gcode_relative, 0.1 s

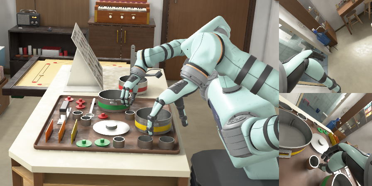R 472 -249 67, 6 7 -100, 67 74 9, 14, tips 13 26 104, 20 53 105, 5 53 105. L 386 429 267, 0 0 -100, -87 -50 0, 81, tips 13 10 103, 18 -89 104, 3 -90 105. Base. Camera 485 1281 640, -3 -94 -33, -100 2 5

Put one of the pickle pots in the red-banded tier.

T1 G91 G1 X-4.4 Y-0.9 Z-0.3 A0.1 B0.1 C1.9 S14.0
